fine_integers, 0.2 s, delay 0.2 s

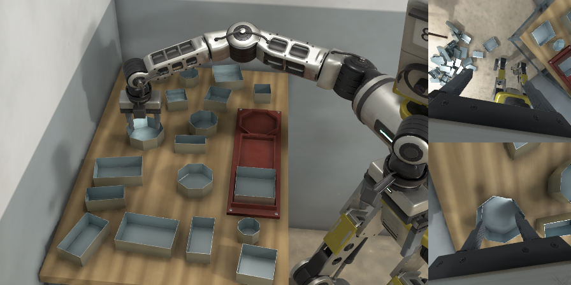R 510 -531 56, -8 -15 -99, -90 44 0, 64. L 283 191 303, 0 0 -100, 0 -100 0, 110. Base. Camera 824 610 1065, -31 -66 -68, -91 42 1
51003,-53094,5616,15874,-25347,1318,6443,28303,19111,30286,31414,-11,0,11000,0,0,0

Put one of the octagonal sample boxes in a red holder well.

50988,-53114,3664,15951,-25352,1435,9043,28323,19087,30302,31417,-11,-8,11000,-3,-3,0
